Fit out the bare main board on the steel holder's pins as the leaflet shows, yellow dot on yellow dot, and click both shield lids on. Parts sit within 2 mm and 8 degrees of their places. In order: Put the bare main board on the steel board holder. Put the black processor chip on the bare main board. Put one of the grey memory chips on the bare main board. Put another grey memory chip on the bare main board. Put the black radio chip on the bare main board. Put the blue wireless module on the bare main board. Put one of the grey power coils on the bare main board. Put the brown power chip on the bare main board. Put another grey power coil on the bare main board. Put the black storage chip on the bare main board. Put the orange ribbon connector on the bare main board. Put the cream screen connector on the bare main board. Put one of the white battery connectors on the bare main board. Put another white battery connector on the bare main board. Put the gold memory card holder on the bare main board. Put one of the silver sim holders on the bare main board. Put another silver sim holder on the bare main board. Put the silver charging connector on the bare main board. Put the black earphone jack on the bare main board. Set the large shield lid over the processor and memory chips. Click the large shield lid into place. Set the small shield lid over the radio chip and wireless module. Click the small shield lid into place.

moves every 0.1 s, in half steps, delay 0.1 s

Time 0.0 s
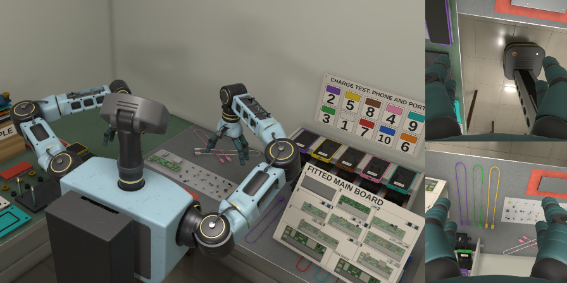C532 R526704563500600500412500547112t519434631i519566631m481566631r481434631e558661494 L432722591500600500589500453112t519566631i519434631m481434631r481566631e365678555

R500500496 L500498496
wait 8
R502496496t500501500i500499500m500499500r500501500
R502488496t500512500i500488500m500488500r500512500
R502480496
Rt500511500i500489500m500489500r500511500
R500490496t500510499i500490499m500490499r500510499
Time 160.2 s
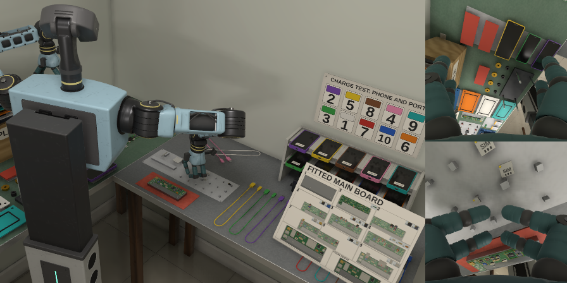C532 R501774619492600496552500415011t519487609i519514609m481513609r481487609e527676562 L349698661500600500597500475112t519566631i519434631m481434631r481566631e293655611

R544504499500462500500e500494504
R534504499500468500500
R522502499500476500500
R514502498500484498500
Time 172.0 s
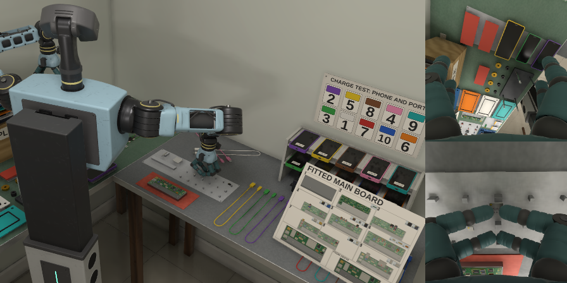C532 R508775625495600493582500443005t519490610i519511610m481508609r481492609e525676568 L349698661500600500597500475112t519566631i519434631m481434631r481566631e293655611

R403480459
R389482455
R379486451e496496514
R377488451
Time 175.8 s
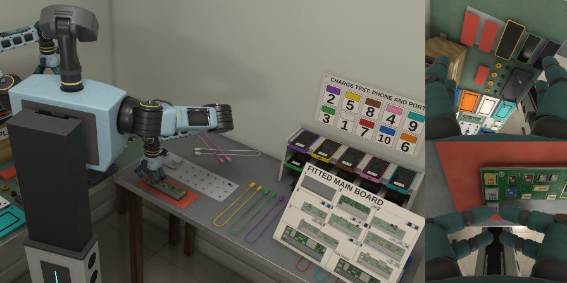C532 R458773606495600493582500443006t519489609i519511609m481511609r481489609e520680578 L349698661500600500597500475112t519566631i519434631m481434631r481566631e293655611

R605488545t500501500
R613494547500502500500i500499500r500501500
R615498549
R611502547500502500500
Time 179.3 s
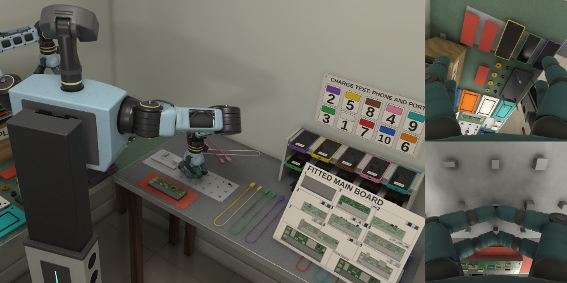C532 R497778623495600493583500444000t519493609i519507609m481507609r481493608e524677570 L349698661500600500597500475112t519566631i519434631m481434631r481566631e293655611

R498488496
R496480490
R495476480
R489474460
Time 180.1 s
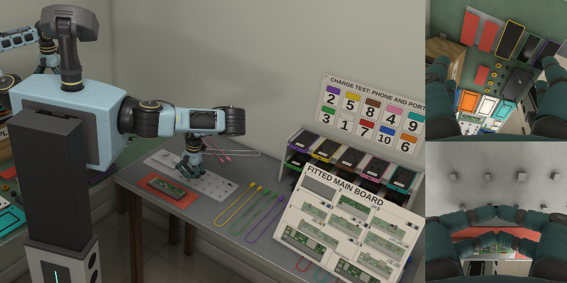C532 R494772612495600493583500444000t519493609i519508609m481507609r481493608e529674558 L349698661500600500597500475112t519566631i519434631m481434631r481566631e293655611

R469494393498502500500
R472500409
R478502429
R485504452
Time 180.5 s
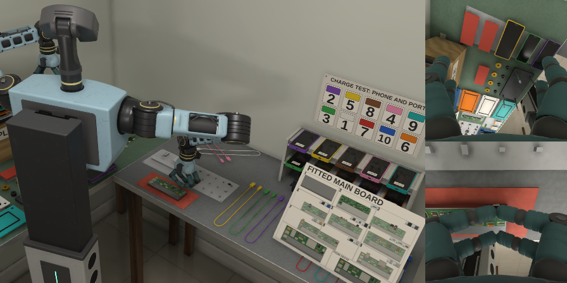C532 R489771595496600493582500443000t519493609i519508609m481507609r481493608e530673548 L349698661500600500597500475112t519566631i519434631m481434631r481566631e293655611

R491504470
R494504482
hold
R500500496
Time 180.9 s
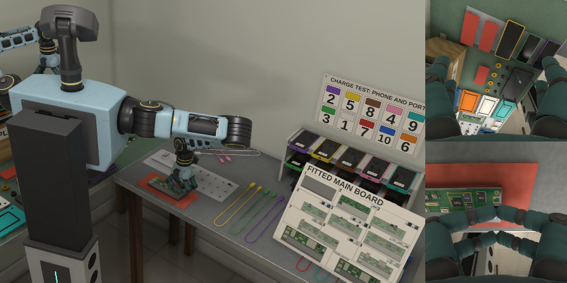C532 R487771590495600493582500443000t519493609i519508609m481507609r481493608e531673546 L349698661500600500597500475112t519566631i519434631m481434631r481566631e293655611

hold
hold
hold
R500508500
R498518500
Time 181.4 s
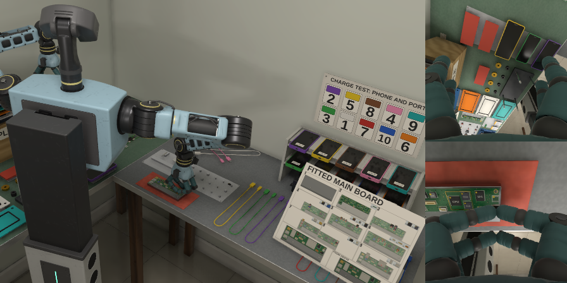C532 R487771590495600492582500443000t519493609i519508609m481507609r481493608e531673546 L349698661500600500597500475112t519566631i519434631m481434631r481566631e293655611

R498524500
R498524500
R500518498
R500512498t500501500r500501500
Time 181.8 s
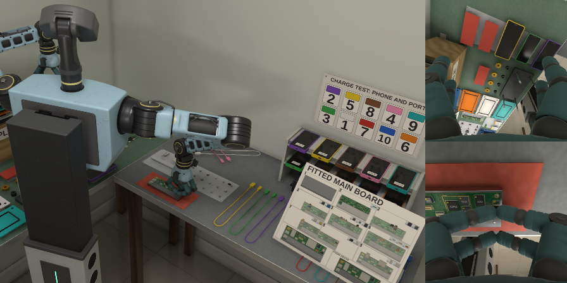C532 R487775590495600492582500443000t519493609i519508609m481507609r481493608e530675548 L349698661500600500597500475112t519566631i519434631m481434631r481566631e293655611

Ri500499500m500499500
R500502498t500499500i500501500m500501500r500499500
Rt500498500i500503500m500502500r500498500
Ri500502500
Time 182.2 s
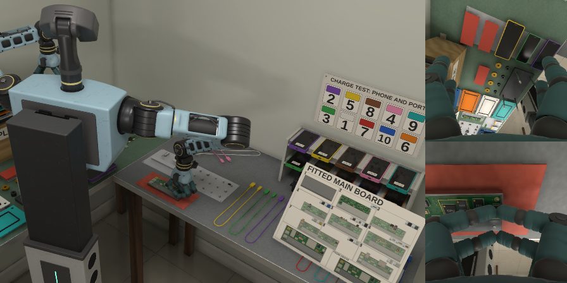C532 R487776590495600492582500443000t519493609i519508610m481507609r481493609e530675549 L349698661500600500597500475112t519566631i519434631m481434631r481566631e293655611

Rt500498500m500502500r500498500
hold
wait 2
R500492498
R500488498
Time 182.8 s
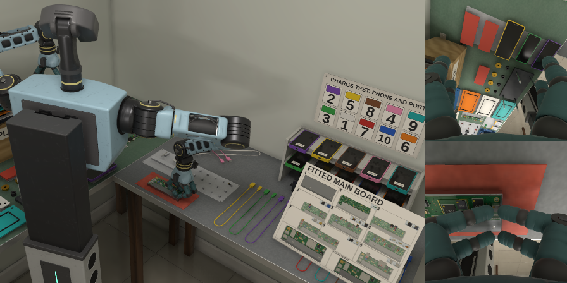C532 R487776590495600492582500443003t519490609i519510610m481510609r481491609e530675548 L349698661500600500597500475112t519566631i519434631m481434631r481566631e293655611

R504484500502504500500
R506484504502510500500
R510486508500520500500
R514490510500530500500
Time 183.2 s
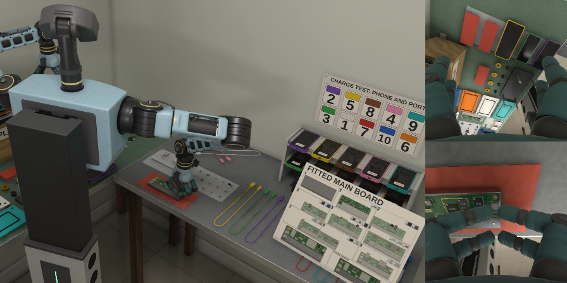C532 R488774591495600493579500439003t519490609i519510610m481510609r481490609e530674546 L349698661500600500597500475112t519566631i519434631m481434631r481566631e293655611

R520492515500540500500
R526494517500544500500
R531494521500546500500
R537494525500548500500
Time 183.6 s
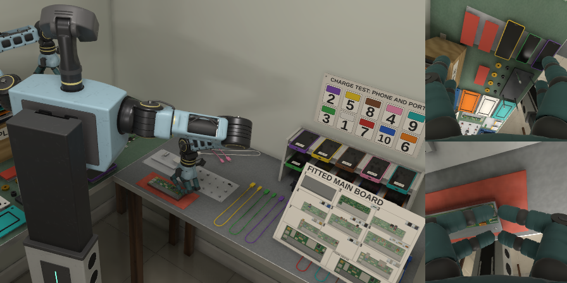C532 R492773594493600495562500422003t519490609i519510610m481510609r481490609e531673545 L349698661500600500597500475112t519566631i519434631m481434631r481566631e293655611

R541496527500548500500
R545496529500548500500
R549498531500546500500
R551498533502546500500
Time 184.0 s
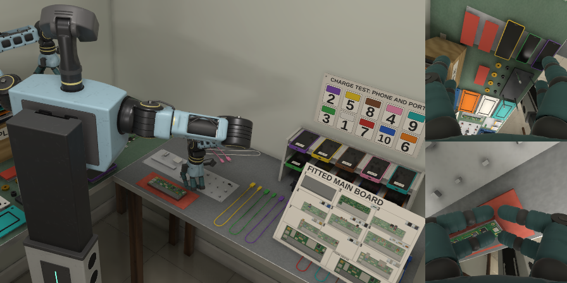C532 R499772599491600496538500408003t519490609i519510610m481510609r481490609e531673544 L349698661500600500597500475112t519566631i519434631m481434631r481566631e293655611

R553500533502548500500
R555502534500548498500
R557502534500548498500
R557502534500548498500
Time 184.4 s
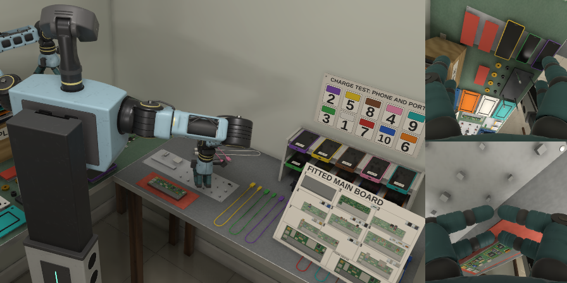C532 R509772605491600499511500401003t519490609i519510610m481510609r481490609e531673545 L349698661500600500597500475112t519566631i519434631m481434631r481566631e293655611

R557502536502548500500
R557502536502546500500
R557504534500546500500
R555504532500546498500
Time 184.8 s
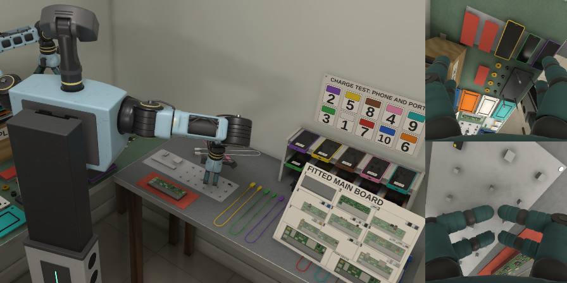C532 R519773611490600501483500401003t519490609i519510610m481510609r481490609e530674548 L349698661500600500597500475112t519566631i519434631m481434631r481566631e293655611

R553504531500548498500
R551504529500548498500
R545504527502546498500e497502524
R541504523502544498500e497502526
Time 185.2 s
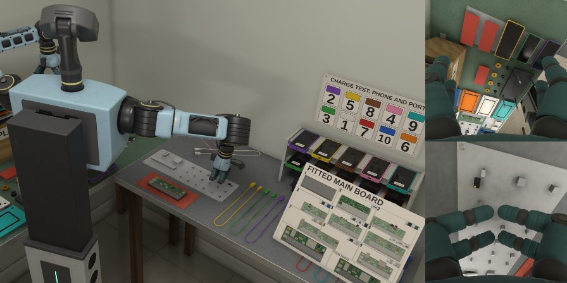C532 R527774616491600503457499410003t519490609i519510610m481510609r481490609e530675552 L349698661500600500597500475112t519566631i519434631m481434631r481566631e293655611

R533504519502538498500
R526502513500532500500
R516502508500522500500
R508500504500514500500
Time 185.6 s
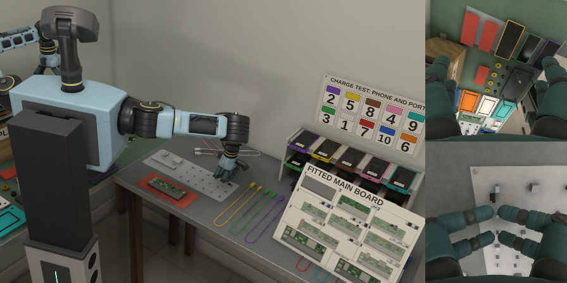C532 R532775619492600505440500420003t519490609i519510610m481510609r481490609e529675554 L349698661500600500597500475112t519566631i519434631m481434631r481566631e293655611

hold
hold
hold
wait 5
R498508498500494500500
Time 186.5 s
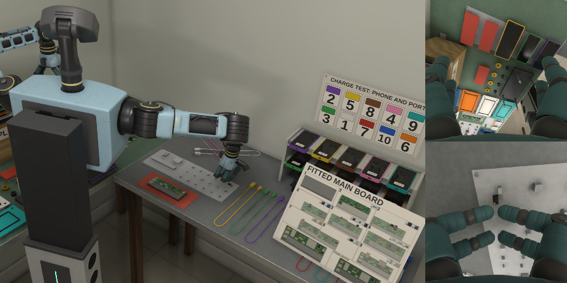C532 R533775620493600506438500422003t519490609i519510610m481510609r481490609e529675555 L349698661500600500597500475112t519566631i519434631m481434631r481566631e293655611

R498516498500486498500
R498522498
R498522496
R498516498500498500500
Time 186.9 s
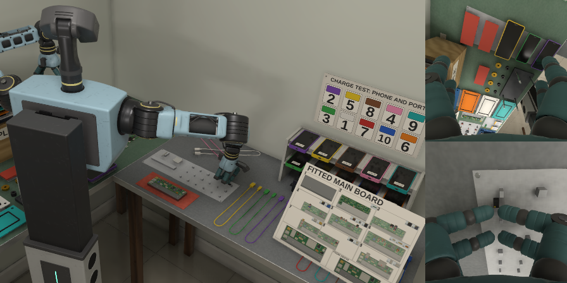C532 R533778619493600505442500418003t519490609i519510610m481510609r481490609e529677556 L349698661500600500597500475112t519566631i519434631m481434631r481566631e293655611

R498510498
hold
hold
hold
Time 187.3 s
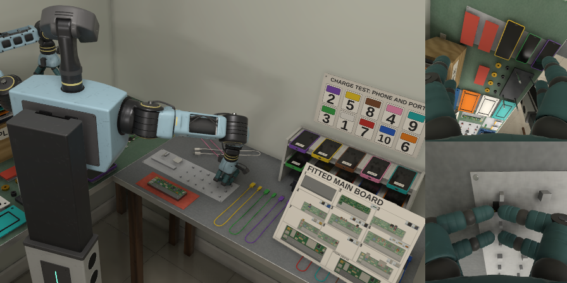C532 R533780619493600505443500418003t519490609i519510610m481510609r481490609e529677557 L349698661500600500597500475112t519566631i519434631m481434631r481566631e293655611

R500500498t500505500i500495500m500495500r500505500
hold
Rt500505500m500495500r500505500
Rt500502498i500497497m500497498r500502498
R498500498i500496496m500497497r500503497
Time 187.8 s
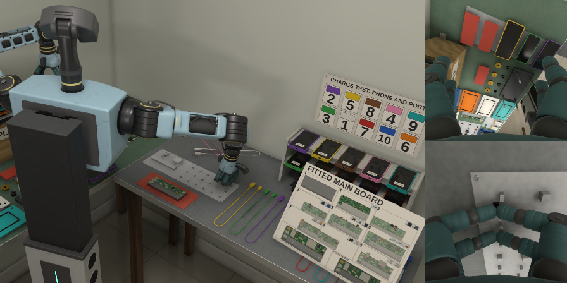C532 R533779619493600505443500418000t519494610i519507610m481506610r481494610e529677557 L349698661500600500597500475112t519566631i519434631m481434631r481566631e293655611

Rt500503497i500495496m500496497r500504497
Ri500495497
hold
hold
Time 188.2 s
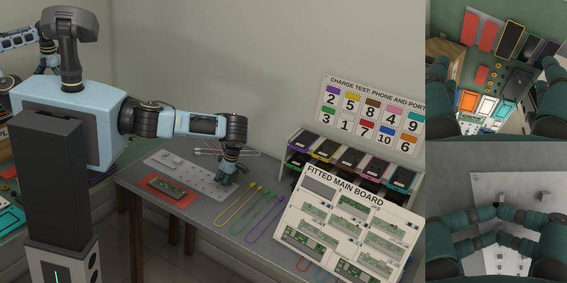C532 R533780619493600505443500418000t519493609i519507610m481506609r481494609e529677557 L349698661500600500597500475112t519566631i519434631m481434631r481566631e293655611

R500494498
R498488498
R496478496
R488472494
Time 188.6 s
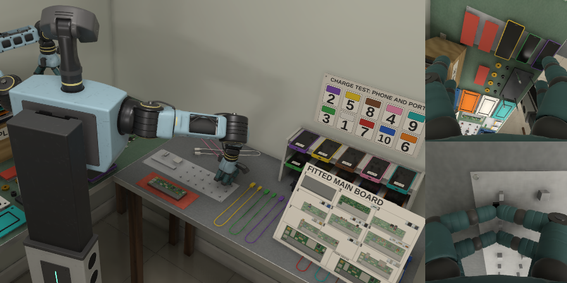C532 R533778619493600505443500418000t519493609i519507610m481506609r481494609e529677556 L349698661500600500597500475112t519566631i519434631m481434631r481566631e293655611

R468468483
R445470470
R419474456
R403478447
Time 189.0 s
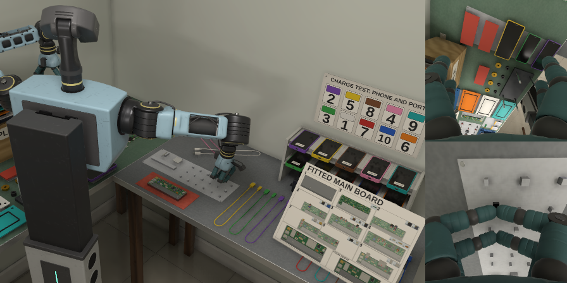C532 R525773616493600505443500418000t519493609i519507610m481506609r481494609e530674550 L350698661500600500597500475112t519566631i519434631m481434631r481566631e293655611

R394484443
R388488441
R388492441
R388494441
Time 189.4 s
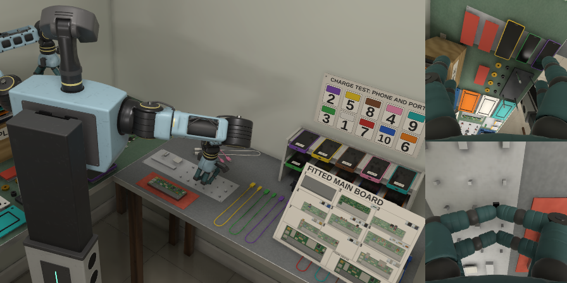C532 R507771606494600505442501418000t519493609i519507610m481506609r481494609e531673543 L349698661500600500597500475112t519566631i519434631m481434631r481566631e293655611

R392496443
R399498445
R415502454
R433504464e500504514
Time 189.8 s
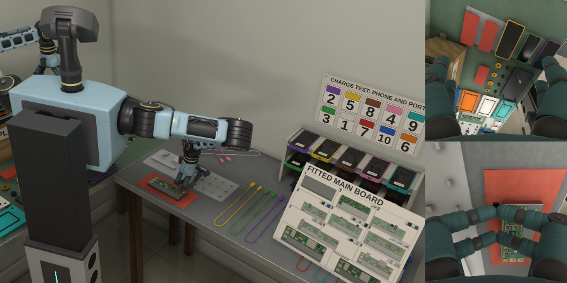C532 R490771597494600505442501418000t519493609i519507610m481506609r481494609e531674542 L349698661500600500597500475112t519566631i519434631m481434631r481566631e293655611

R455504475
R470502483
hold
hold
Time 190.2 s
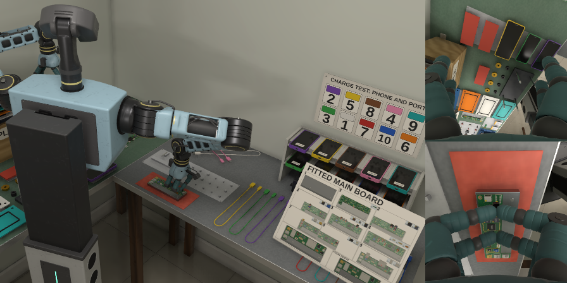C532 R484771594493600505442500418000t519493609i519507610m481506609r481494609e531674544 L349698661500600500597500475112t519566631i519434631m481434631r481566631e293655611

R498500498
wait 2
R500508498
R500516498
R500522498
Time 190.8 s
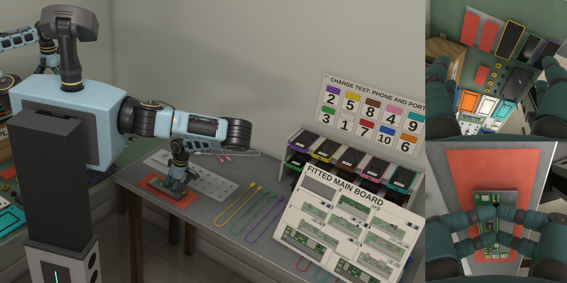C532 R483772594493600505443500418000t519493609i519507610m481506609r481494609e530675545 L349698661500600500597500475112t519566631i519434631m481434631r481566631e293655611

R500520500
R500516500
R500510498t500502499i500496498m500497498r500503498
R500506498t500501499i500499499m500499499r500501499
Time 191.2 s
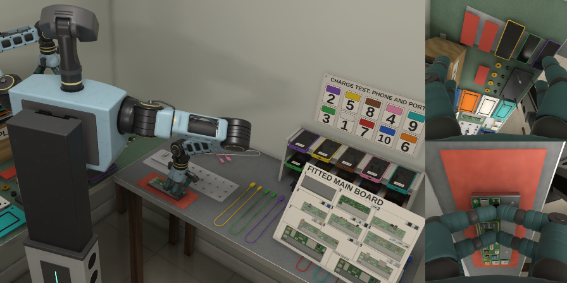C532 R483775594493600505443500418000t519493609i519507610m481506609r481494609e530676547 L349698661500600500597500475112t519566631i519434631m481434631r481566631e293655611

Rt500499500i500501500m500501500r500499500
Rt500497500i500503500m500504500r500496500
Rm500503500r500497500
hold
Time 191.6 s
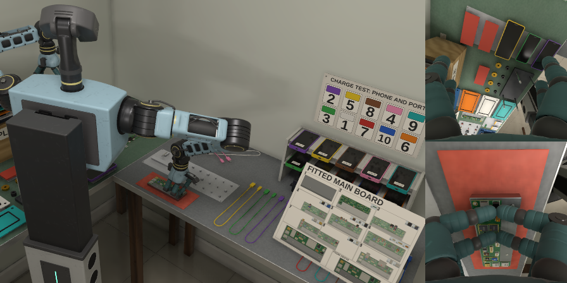C532 R483776594493600505443500418001t519492609i519509610m481508609r481492609e530676547 L349698661500600500597500475112t519566631i519434631m481434631r481566631e293655611

Ri500501499
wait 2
R500494498
R500488498t500494500i500505500m500506500r500494500
R498484502500498500500t500487500i500513500m500513500r500487500
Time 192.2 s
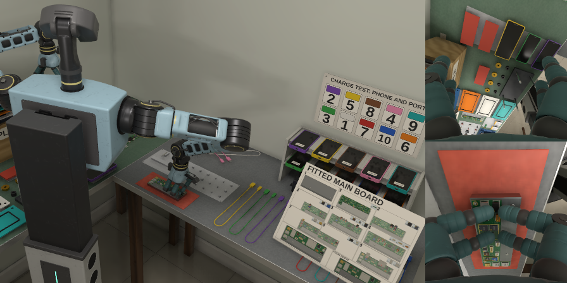C532 R484775594493600505443500418005t519489609i519511609m481510610r481490609e530676546 L349698661500600500597500475112t519566631i519434631m481434631r481566631e293655611

R498484508500492500500
R496488512500484500500
R496490516500474500500
R493492524500466500500
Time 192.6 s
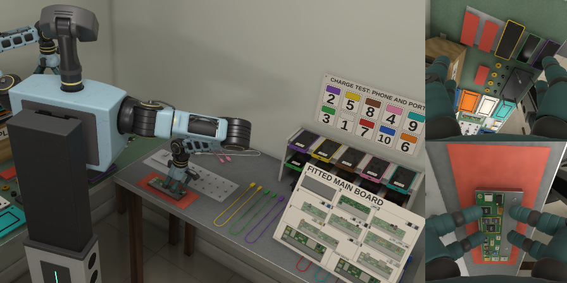C532 R483773596493600504449500414028t519478610i519522609m481522610r481478610e530676547 L349698661500600500597500475112t519566631i519434631m481434631r481566631e293655611

R493492530500460498500
R491492538500458498500
R491492544500456498500
R489492552500456498500e488498560
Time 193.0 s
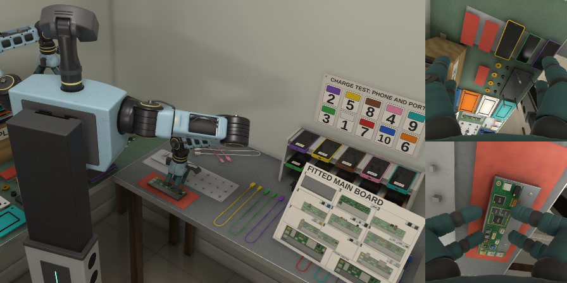C532 R482772602493600502471500404029t519477610i519523609m481523610r481478610e529676553 L349698661500600500597500475112t519566631i519434631m481434631r481566631e293655611

R488494556500456498500
R490496560500456498500
R490498562502456498500
R490498566502456498500
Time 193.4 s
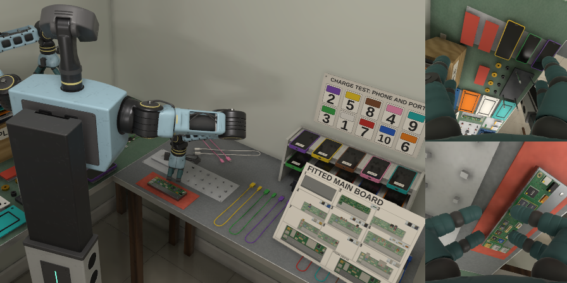C532 R480771612494600500497500400029t519477610i519523609m481523610r481478610e527676564 L349698661500600500597500475112t519566631i519434631m481434631r481566631e293655611

R490500566502456498500
R492500568502456498500
R492500568502456498500
R492500570502456498500
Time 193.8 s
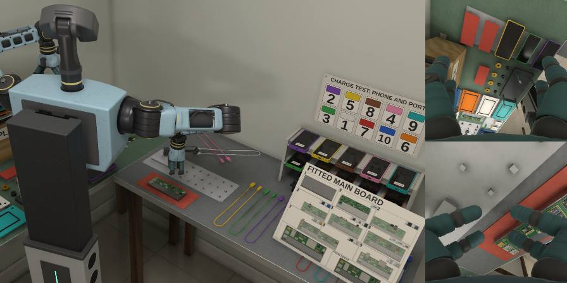C532 R479772624495600499523500403029t519477610i519523609m481523610r481478610e523677573 L349698661500600500597500475112t519566631i519434631m481434631r481566631e293655611

R492500568502456498500
R494502566504456498500
R494504562504456498500
R494504560504454498500
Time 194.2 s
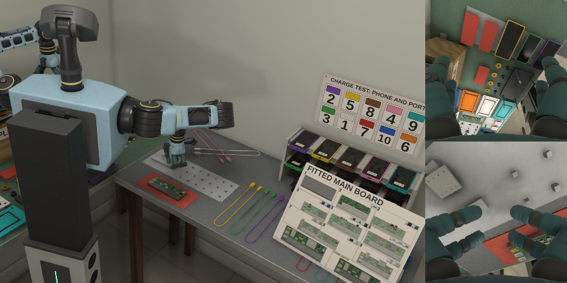C532 R478772636496600498547500412029t519477610i519523609m481523610r481478610e517678582 L349698661500600500597500475112t519566631i519434631m481434631r481566631e293655611

R496504556504456498500
R497504548502456498500
R499504542502460498500
R499504532502466498500
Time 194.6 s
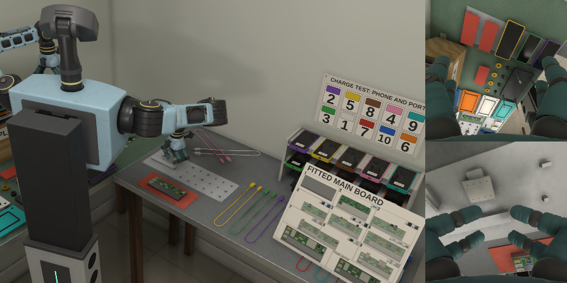C532 R477773645497600498568500427029t519477610i519523609m481523610r481478610e512680588 L349698661500600500597500475112t519566631i519434631m481434631r481566631e293655611

R501502522504474500500
R502502512504482500500e490498512
R500500506502488500500
R500500502
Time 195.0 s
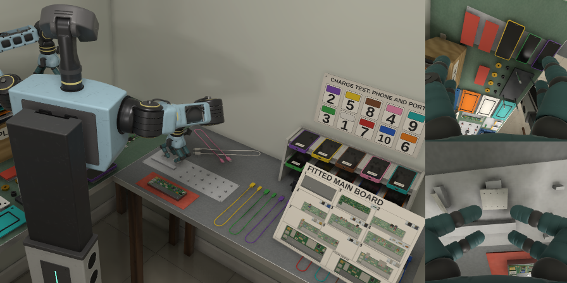C532 R477773648498600499577501436029t519477610i519523609m481523610r481478610e510680590 L349698661500600500597500475112t519566631i519434631m481434631r481566631e292655611

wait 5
R502498498
hold
hold
R502510498
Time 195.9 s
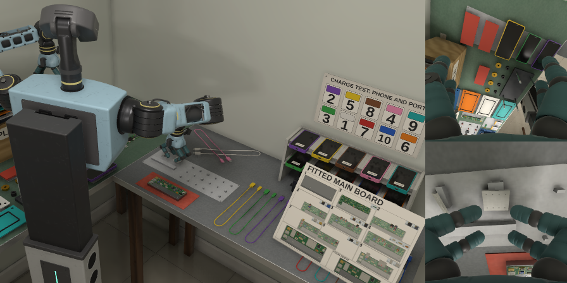C532 R477773648498600499578501437029t519477610i519523609m481523610r481478610e510680590 L349698661500600500597500475112t519566631i519434631m481434631r481566631e293655611

R500518496
R500524496
R498522496
R500518498
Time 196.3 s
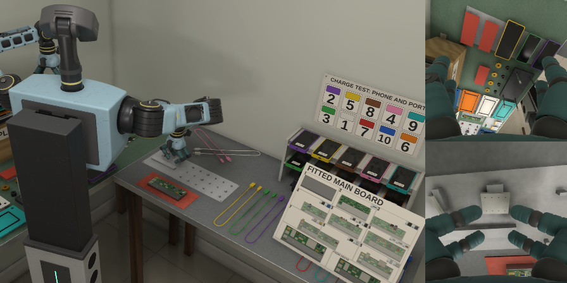C532 R477776648498600499578501437029t519477610i519523609m481523610r481478610e509682591 L349698661500600500597500475112t519566631i519434631m481434631r481566631e293655611

R500512498
hold
hold
hold
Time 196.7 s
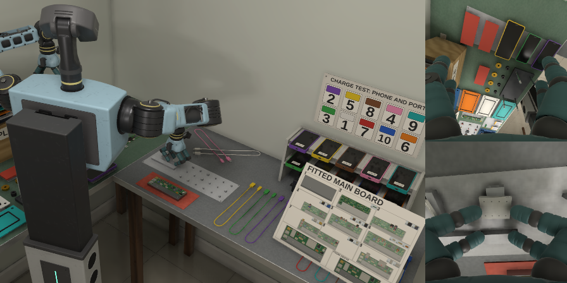C532 R477778648498600499578501437029t519477610i519523609m481522609r481478610e508682591 L349698661500600500597500475112t519566631i519434631m481434631r481566631e293655611

Rt500505500i500495500m500495500r500505500
hold
Rt500505500i500495500m500495500r500505500
Rt500506500i500500499m500495500r500505500
